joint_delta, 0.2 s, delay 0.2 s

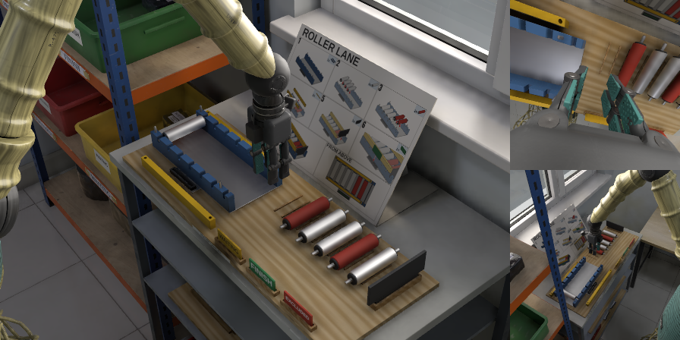R joints 149 9 -20 117 6 -31 -10, 616 -435 122, 0 1 -100, -29 -96 -1, 36. Torso joints 599. Camera -384 -1183 1128, 61 48 -63, 59 -81 -5

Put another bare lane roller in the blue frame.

R510566431469457486447500
